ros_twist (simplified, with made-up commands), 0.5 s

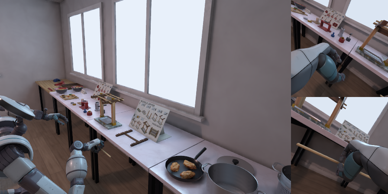R 771 -62 707, 58 5 -81, 81 -2 58, 0, tips 24 46 133, 27 69 136, 9 56 78. L 616 431 832, 58 -58 -58, -70 -71 1, 47, tips 21 -24 153, 30 -91 155, 6 -91 154. Base. Camera 137 -1413 1577, 62 74 -26, 77 -63 3

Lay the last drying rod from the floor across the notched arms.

right_twist: {linear: {x: 0.032, y: 0.096, z: 0.235}, angular: {x: 0.03, y: -0.12, z: -0.01}}
right_gripper: {position: 0.000}
right_thumb: {thumb_x: 0.000, thumb_y: 0.000, thumb_z: 0.000}
right_index: {index_x: 0.000, index_y: 0.000, index_z: 0.000}
right_middle: {middle_x: 0.000, middle_y: 0.000, middle_z: 0.000}
left_twist: {linear: {x: 0.000, y: 0.000, z: 0.000}, angular: {x: 0.00, y: 0.00, z: 0.00}}
left_gripper: {position: 0.046}
left_thumb: {thumb_x: 0.000, thumb_y: 0.000, thumb_z: 0.000}
left_index: {index_x: 0.000, index_y: 0.000, index_z: 0.000}
left_middle: {middle_x: 0.000, middle_y: 0.000, middle_z: 0.000}
cmd_vel: {linear: {x: 0.000, y: 0.000}, angular: {z: 0.000}}
